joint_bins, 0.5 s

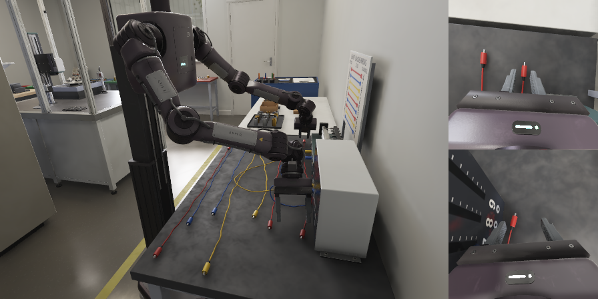R joints 35 21 -45 58 -27 -87 136, 571 -302 46, 10 -61 -79, -99 -16 0, 75. L joints 38 23 -27 42 -19 -76 117, 596 438 46, 0 50 -87, 100 0 0, 30. Torso joints 910. Base. Camera 574 -964 551, -28 88 -39, 96 28 -5

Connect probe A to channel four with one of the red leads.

141 118 111 92 128 148 137 167 143 118 114 85 143 155 119 69 128 128 128 128
